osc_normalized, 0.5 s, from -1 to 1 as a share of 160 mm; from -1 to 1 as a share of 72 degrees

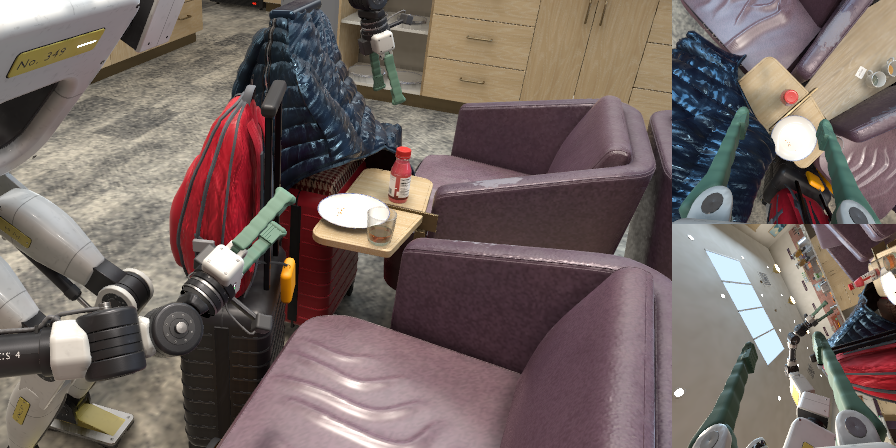R 608 -46 867, 24 91 33, -30 40 -87, 86. L 594 674 865, 25 18 -95, 64 -77 2, 104. Camera 958 -860 1361, -26 83 -49, 94 33 6

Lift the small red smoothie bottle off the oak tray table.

[0.015, 0.842, -0.158, -0.186, -0.513, 0.035, -0.39, 0.089, 0.148, -0.292, -0.002, 0.050, -0.415, -0.68]
